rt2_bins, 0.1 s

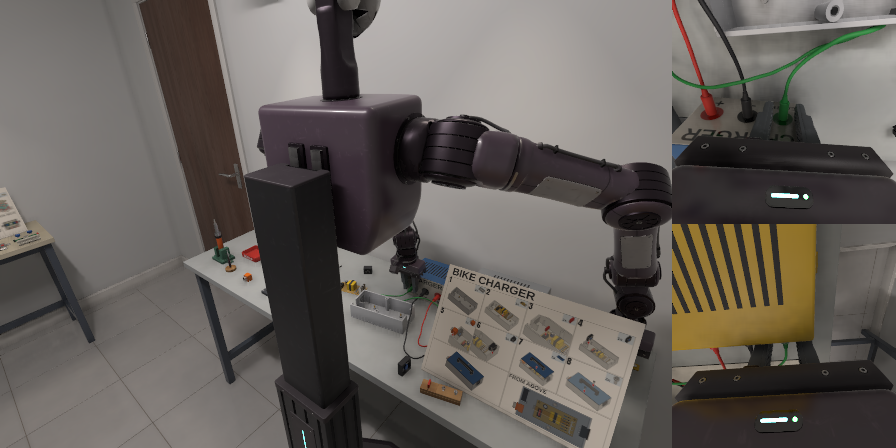R 437 -494 828, 6 0 -100, -1 -100 -1, 28. L 442 92 832, 16 0 -99, 1 100 0, 28. Base. Camera -497 -496 1586, 65 64 -41, 67 -74 -9

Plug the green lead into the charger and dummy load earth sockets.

0 128 128 133 128 128 128 189 128 128 132 128 128 128 191 128 128 128
